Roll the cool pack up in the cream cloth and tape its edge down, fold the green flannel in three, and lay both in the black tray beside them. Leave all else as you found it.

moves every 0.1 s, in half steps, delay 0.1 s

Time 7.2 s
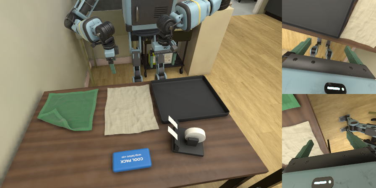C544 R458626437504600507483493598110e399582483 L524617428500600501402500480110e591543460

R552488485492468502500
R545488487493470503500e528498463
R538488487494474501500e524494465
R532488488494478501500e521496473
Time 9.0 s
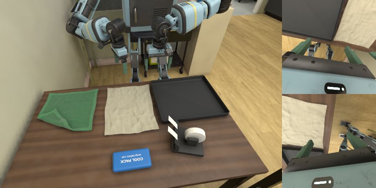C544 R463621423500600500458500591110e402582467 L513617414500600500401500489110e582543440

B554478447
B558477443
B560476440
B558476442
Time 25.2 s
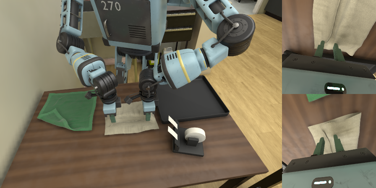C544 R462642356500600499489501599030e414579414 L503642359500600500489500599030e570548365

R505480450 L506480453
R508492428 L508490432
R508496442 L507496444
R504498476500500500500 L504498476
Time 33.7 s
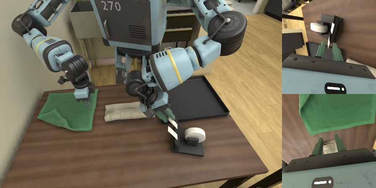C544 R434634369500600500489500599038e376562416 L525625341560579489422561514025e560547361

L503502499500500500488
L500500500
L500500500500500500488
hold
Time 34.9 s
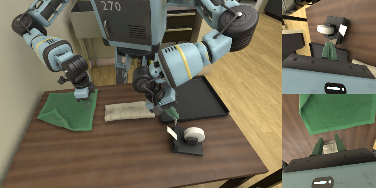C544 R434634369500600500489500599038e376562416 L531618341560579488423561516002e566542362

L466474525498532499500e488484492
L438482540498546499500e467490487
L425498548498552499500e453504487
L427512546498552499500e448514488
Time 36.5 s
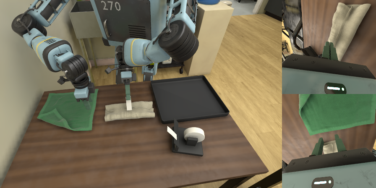C544 R434634369500600500489500599038e376562416 L481631374507577436492564576002e526552362

hold
hold
L501510498
L501522498
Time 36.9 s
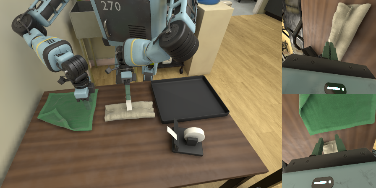C544 R434634369500600500489500599038e376562416 L481631374507577436492564576002e526553362

L502526501503500499500
L499524504504500501500
L499522509509500501500
L499520509513500502500
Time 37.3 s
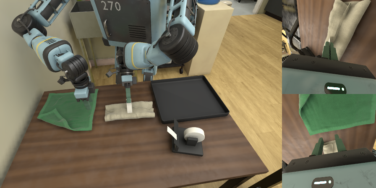C544 R434634369500600500489500599038e376562416 L481637375506579439491561578002e527556363

L499518509520500502500
L499518509528502502500
L500516507532502503500e530484489
L499514504534500504500e532482488
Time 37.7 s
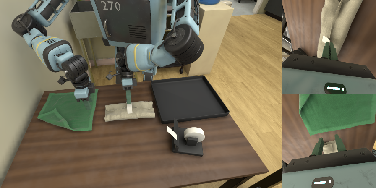C544 R434634369500600500489500599038e376562416 L481641377505589455491545589002e532554362

L501514503534500504500e536484491
L501512503535500505500
L501510503537500503500
L501510503535500502500
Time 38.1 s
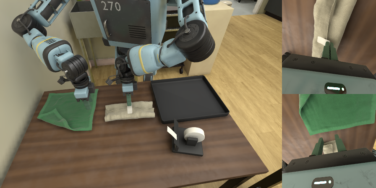C544 R434634369500600500489500599038e376562416 L481643378502598480489520597002e540551360

L502512501534500504500
L502512501531500504500
L500510500524500504500
L500510500518500503500
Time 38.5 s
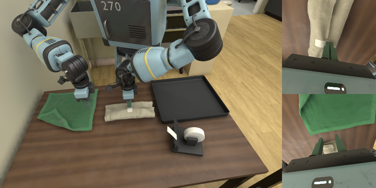C544 R434634369500600500489500599038e376562416 L480645378499600503489497599002e545550360

L502512501
hold
hold
hold
L501510506500502500510
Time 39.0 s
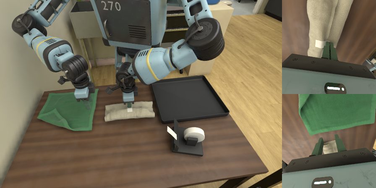C544 R434634369500600500489500599038e376562416 L480645378499600507489493599002e545551360

L500508510500502500514
L500506510
L500506507499500497508
L500504510501500498500
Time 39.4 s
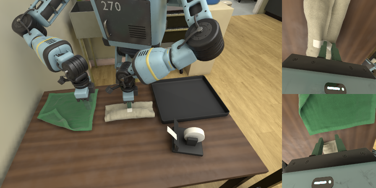C544 R434634369500600500489500599038e376562416 L480645380499600507490493599022e545551360

L502504508500500500508
L500504510
L502502508
L502502508
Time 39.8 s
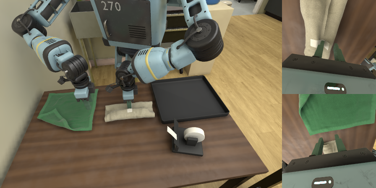C544 R434634369500600500489500599038e376562416 L480645381499600507490493599032e545551360

L501502506
L501494503e497492498
L499488504e498488496
L496490512e497494498
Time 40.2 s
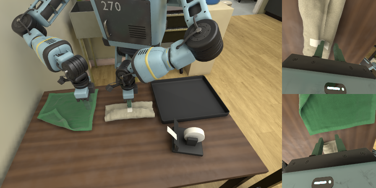C544 R434634369500600500489500599038e376562416 L480644382499600507490493599031e544550360

L498496523
L499506519
L499512509
L501512503
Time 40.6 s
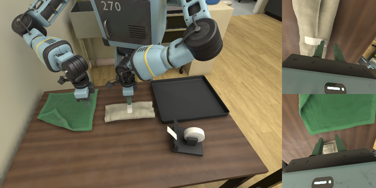C544 R434634369500600500489500599038e376562416 L480644386499600507490493599031e543552360

hold
L499494497
L499486497
L501482491
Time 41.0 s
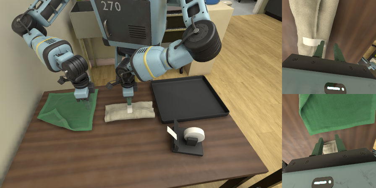C544 R434634369500600500489500599038e376562416 L480644385499600507490493599031e544551360

L504484481497498501497
L504492466493500500500
L505500455491500499500
L504506459492500497500
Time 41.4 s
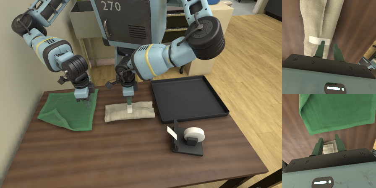C544 R434634369500600500489500599038e376562416 L480642380499600503490496599028e545549360

L503512471494500498500
L501518488
L501520498
Le496502499
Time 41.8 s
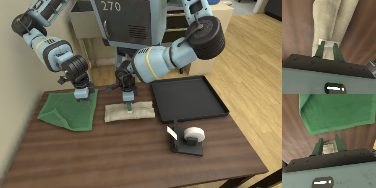C544 R434634369500600500489500599038e376562416 L481645375500600500489500599028e545550360

L500504500
hold
hold
hold
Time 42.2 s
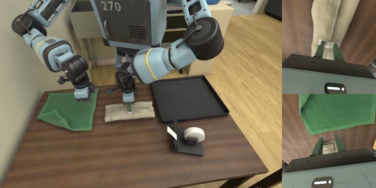C544 R434634369500600500489500599038e376562416 L481646375500600500489500599028e544550360

L500484500
L500466500
L501458498
L506458499500500500510
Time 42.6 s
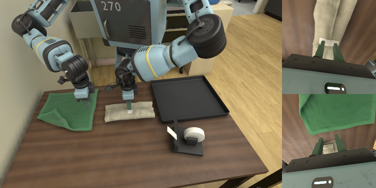C544 R434634369500600500489500599038e376562416 L481640375500600500489500599028e546546359

L521452498
L533450498e537460496
L523468499
hold
